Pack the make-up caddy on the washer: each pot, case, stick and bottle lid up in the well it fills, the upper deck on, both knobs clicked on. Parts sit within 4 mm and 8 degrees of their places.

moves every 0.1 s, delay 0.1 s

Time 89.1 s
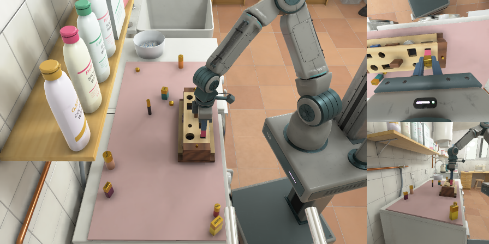C548 R517720439501600499501499400019e577612480

R500505501
R500505501
R500505500
R500505499
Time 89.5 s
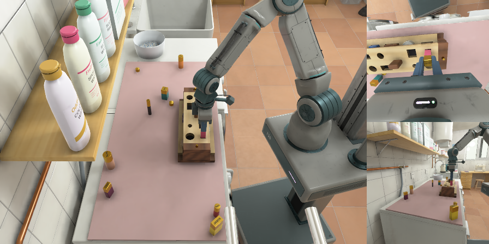C548 R517722439501600499501499400019e576613481

R500505500
R500505500
R500505500
R500505500
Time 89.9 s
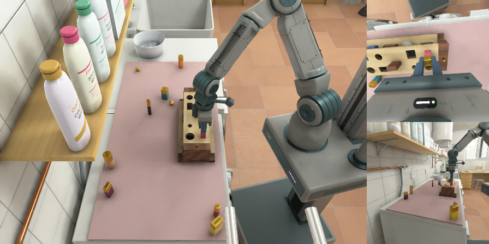C548 R517724439501600499501499400019e575614481

R500504500
hold
R500500500
hold
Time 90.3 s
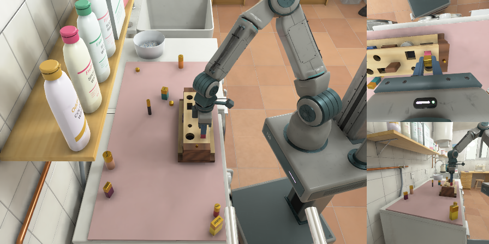C548 R517726439501600499501499400019e574614481

hold
R500500500500499500529
hold
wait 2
R500495500
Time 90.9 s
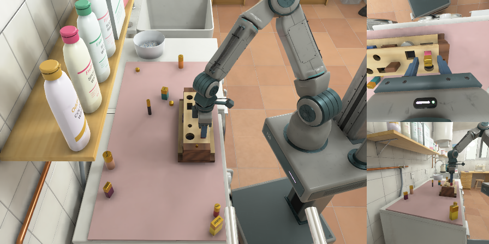C548 R517726439501600499502499400048e574614481

R499486501500501500500
R496478507500502500500
R491474518500502500500
R484478530500503500500
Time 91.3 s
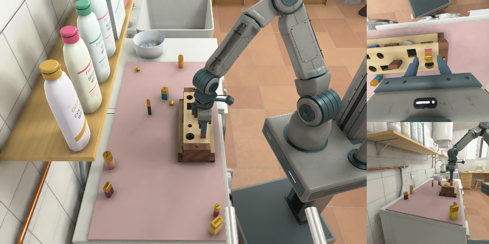C548 R516721440501600500501500400048e577612481

R478487541500504500500
R475498547500505500500
R474506548500505500500
R474510548500505500500
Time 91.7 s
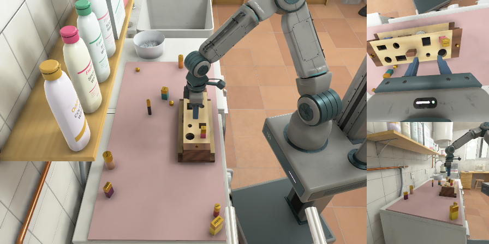C548 R508715455501600499495499400048e579615487

R474513548500504500500
R474514548501504500500
R474515547501505500500
R474515546501505501500
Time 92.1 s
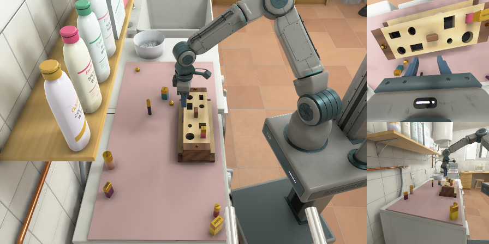C548 R497720474501600499489499401048e575624495

R474515547500505501500
R475515548500504500500e484526510
R474515547501504500500e482528508
R475514544501504501500e482529508
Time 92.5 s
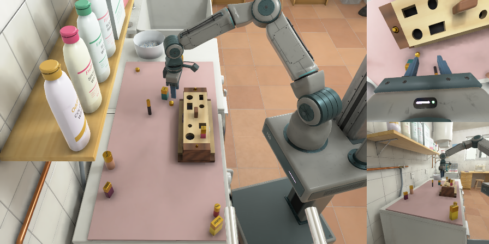C548 R486727494501600498482498402048e568636501

R477513542501505501500e482529507
R480512536e483526504
R484511528501503500500
R489510518
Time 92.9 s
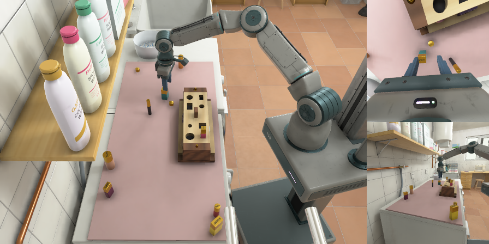C548 R477733511501600499476499403048e561648504

R494508510
R497506504
R499504501
hold
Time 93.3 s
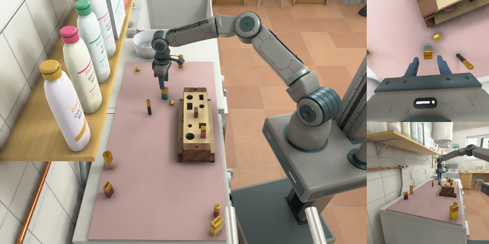C548 R474736516502600499475499403048e558653504

hold
hold
R500506499
R501513499
R501519499499500500500
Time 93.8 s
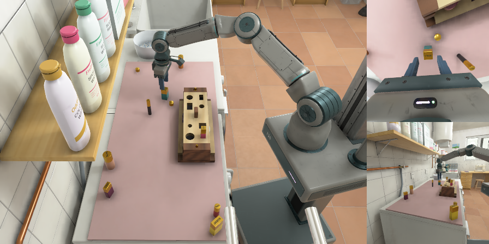C548 R474737516501600499475500403048e558653504

R501520500
R500518500
R500513500
R500507499
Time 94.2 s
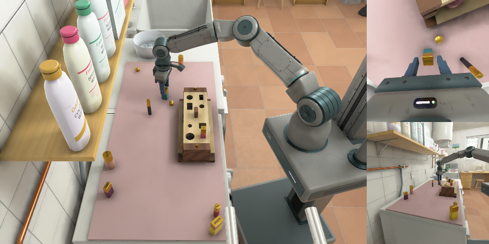C548 R474745516501600498474499403048e557657505

hold
R500501500
hold
hold
hold
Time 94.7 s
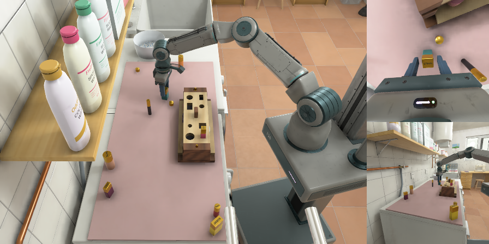C548 R474747516501600498474499403048e556658506

R500500500500500500473
hold
hold
hold
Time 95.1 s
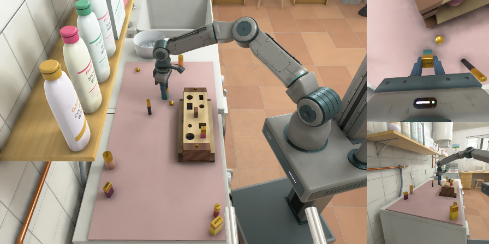C548 R474747516501600498474499403027e556659506

R500497500
R501491500500500500492
R502482497
R505473492500499500500
R510466484500498500500
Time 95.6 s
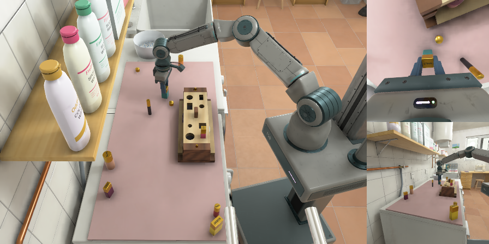C548 R474744515501600498474499403027e557656506

R517462474500497500500
R524463466500496500500
R527467460500495500500
R528472457499495499500e523461487
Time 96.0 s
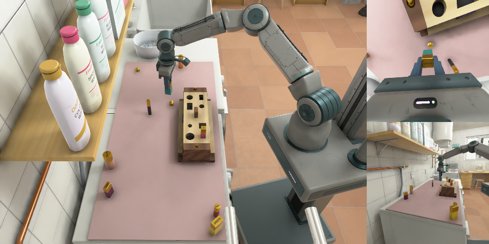C548 R481729506500600499479499402027e565643504

R529475456499495499500e522464485
R529477454499495499500
R531479454500495500500
R530480454500494500500
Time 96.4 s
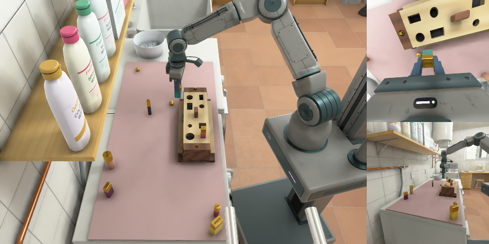C548 R492718489501600499486499401027e575628498

R531481454500494499500
R531485453499495499500
R531490452499495500500
R529500455499494500500
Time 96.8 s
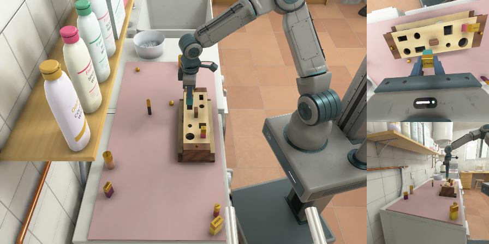C548 R505711470501600500494500400027e583616490

R526512461500495499500
R518521472499497499500
R510525484499498500500
R504522493
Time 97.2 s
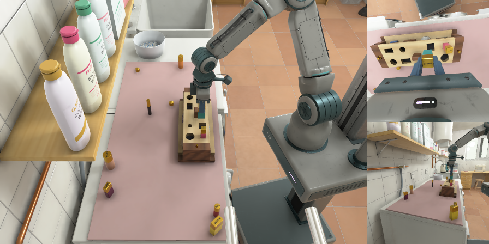C548 R516714454501600500500500400027e586611485

R501515498
R500509499
R500504500
R500502500
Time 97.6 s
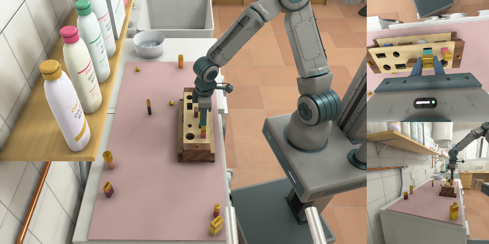C548 R517721452501600499501499400027e583613486

hold
hold
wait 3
R500501501
R500503501
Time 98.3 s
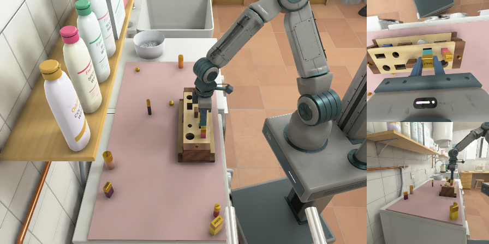C548 R517722452501600499501499400027e582613486

R500504501501499500500
R500505500
R500505500
R500505500
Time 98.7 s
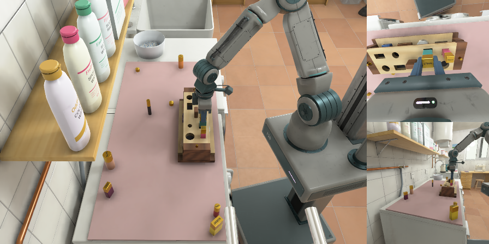C548 R517723453501600500502500400027e581614486

R500505500
R500505500
R500507500
R499500500500500500500
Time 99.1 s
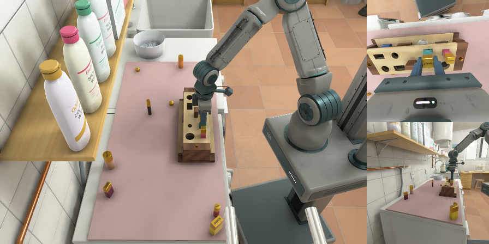C548 R517724453501600501502501400027e580614486

R500500500499500500500
hold
R501500500
hold
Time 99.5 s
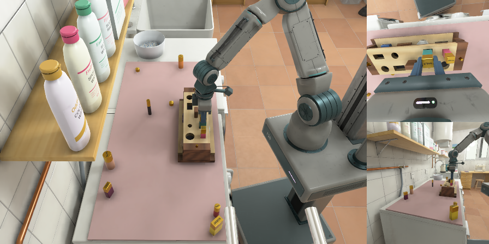C548 R517724453501600500502500400027e581614486

hold
R500498500
R500496500
R500494500
R500494500
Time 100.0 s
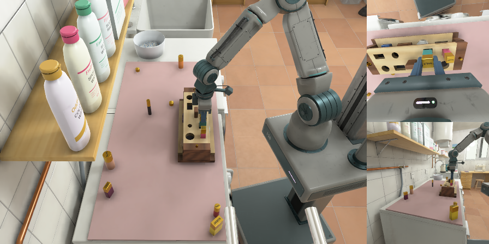C548 R517723453501600500502500400027e581614486

R500497500
R500501500
hold
hold
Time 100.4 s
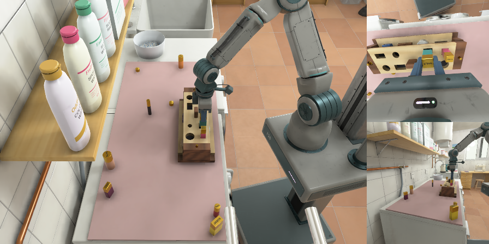C548 R517723453501600500502500400027e582614486

hold
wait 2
R500497500
R500495500499500500500
R500495500
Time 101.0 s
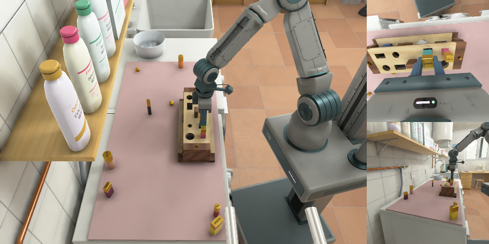C548 R517722453501600500502500400027e582613486

hold
hold
R500501500
hold
hold
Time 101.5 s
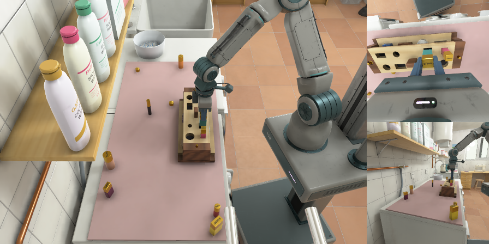C548 R517721453501600499502499400027e583613486

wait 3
R500501499
R501503499499500501500
R501505499
R500505500
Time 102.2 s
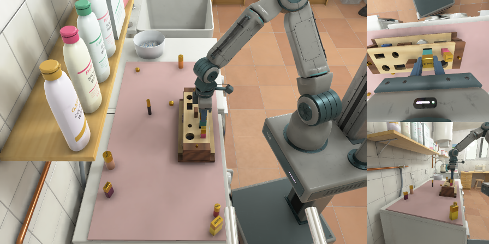C548 R517722453500600498502498400027e582614486

R500505499
R500505500
R500505500
R500505500
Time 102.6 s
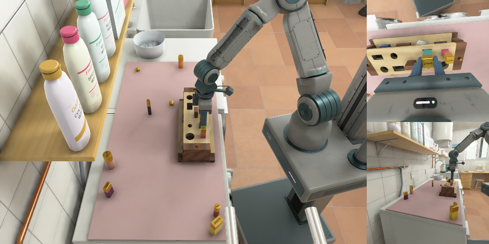C548 R517724452500600498502498400027e582614487

R500505500
R500505500
R500505500
R500505500
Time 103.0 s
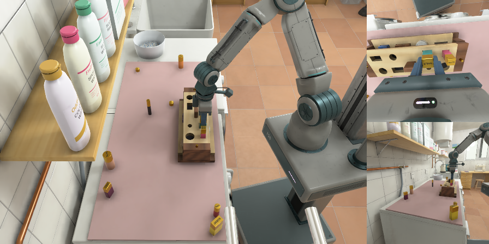C548 R517726452500600498502498400027e580615488

R500504500
hold
hold
hold
R500500500500500500514
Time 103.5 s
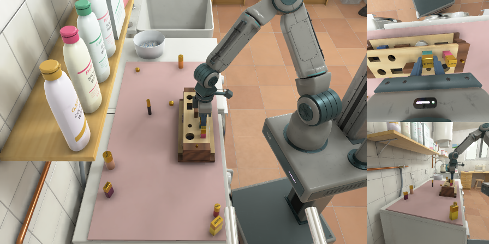C548 R517728452500600498502498400027e579616488

hold
hold
hold
R500495500
R500486499
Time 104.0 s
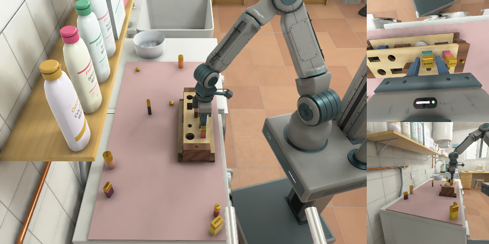C548 R517728452500600498502498400041e579616488

R501476494500498500500
R502469485500495500500
R503471472500491500500
R504479458500488500500
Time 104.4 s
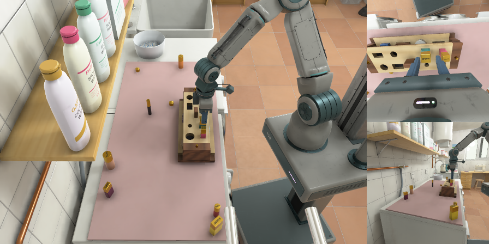C548 R517719450500600498505498400041e584612486

R505490448500485500500
R506499445500483499500
R507506445500483499500
R506510445500484500500
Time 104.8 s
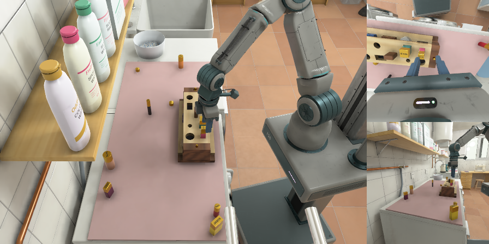C548 R519714431500600498525498403041e579610479

R506513446500484500500
R506515446500484500500
R506515447500484500500
R506516447500484500500
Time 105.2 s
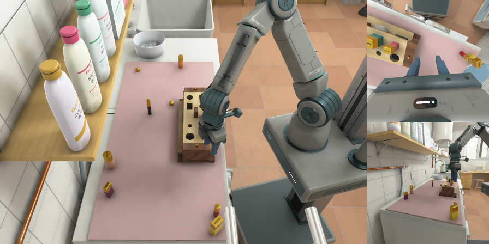C548 R522719409501600499546499411041e566613470

R506516447500484500500
R506516447500483500500
R505515449500484500500
R505514452500486500500
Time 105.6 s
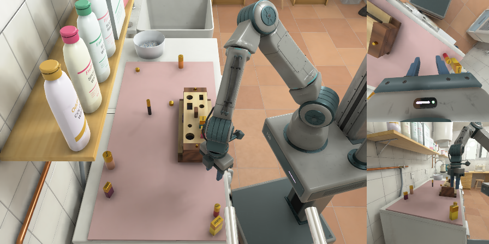C548 R525726387501600500565499424041e551619457

R504513459500488501500
R504512468499490501500
R503510479499493500500
R501509489
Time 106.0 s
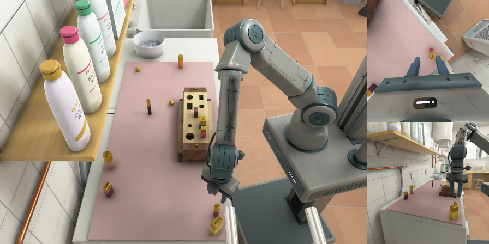C548 R527731370501600500578500437041e542626444

R500507496500499500500
hold
hold
hold
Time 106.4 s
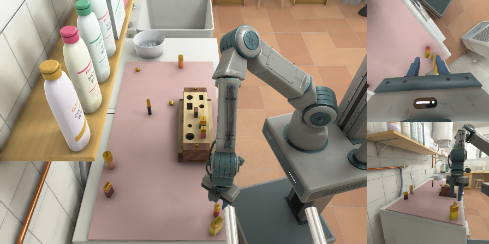C548 R527734367501600500580499440041e539629442

R500506500
R500513500
R500520501
R500521501
